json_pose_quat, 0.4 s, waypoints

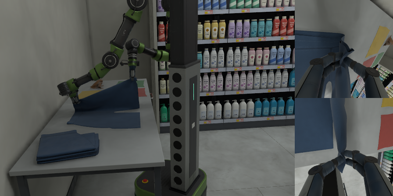R 234 106 1043, 18 -16 -97, 57 -79 24, 0, tips 0 -6 141, 12 8 144, -12 9 144. L 560 330 906, 22 -55 -80, 52 -63 58, 0, tips 0 8 142, 12 -8 144, -12 -9 145. Base. Camera -814 1545 1452, 52 -80 -30, -85 -53 -4
{"right": {"position": [0.234, 0.106, 1.043], "rotation": [0.106, 0.943, 0.310, 0.061], "gripper": 0.000, "thumb": [0.000, -0.006, 0.141], "index": [0.012, 0.008, 0.144], "middle": [-0.012, 0.009, 0.144]}, "left": {"position": [0.560, 0.330, 0.906], "rotation": [0.313, 0.903, 0.295, 0.022], "gripper": 0.000, "thumb": [0.000, 0.008, 0.142], "index": [0.012, -0.008, 0.144], "middle": [-0.012, -0.009, 0.145]}, "base": [0.000, 0.000, 0.000]}

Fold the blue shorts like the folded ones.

{"right": {"position": [0.232, 0.109, 1.043], "rotation": [0.102, 0.943, 0.311, 0.057], "thumb": [0.000, 0.011, 0.131], "index": [0.012, -0.008, 0.137], "middle": [-0.012, -0.007, 0.137]}, "left": {"position": [0.560, 0.332, 0.906], "rotation": [0.314, 0.902, 0.295, 0.021], "thumb": [0.000, -0.012, 0.131], "index": [0.012, 0.008, 0.136], "middle": [-0.012, 0.009, 0.137]}, "base": [-0.045, 0.064, 0.002]}
